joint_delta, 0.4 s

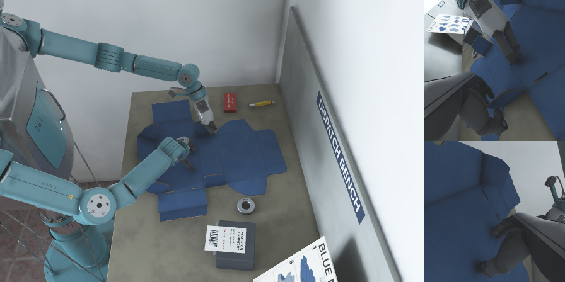R joints 49 13 -63 67 62 -45 -57, 529 4 19, 35 0 -94, 4 100 2, 65, tips 15 7 124, 21 85 125, 4 87 125. L joints 60 10 -51 43 63 -57 -67, 618 121 47, 25 21 -95, -22 96 15, 15, tips 17 -25 106, 18 -67 107, 6 -43 74. Torso joints 411. Base. Camera 514 -794 1046, 8 64 -76, 99 -16 -3

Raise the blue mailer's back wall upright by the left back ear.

R502484489470486498502506t500499500i503511500m500500500 L504497502487505500490499t500500500i499499500m500499500 B500500500
